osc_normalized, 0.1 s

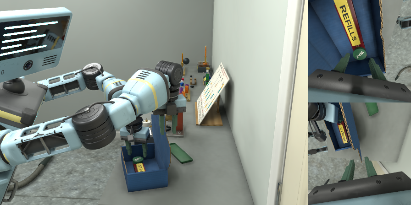R 623 -149 245, 0 8 -100, 100 0 0, 30. L 538 49 68, 9 16 -98, -87 50 1, 58. Base. Camera 391 -1127 687, 18 93 -32, 98 -19 -2

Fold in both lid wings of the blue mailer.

[0.000, 0.000, 0.000, 0.000, 0.000, 0.000, 0.45, -0.004, 0.014, 0.151, -0.009, -0.005, 0.021, -0.05, 0.000, 0.000, 0.000]
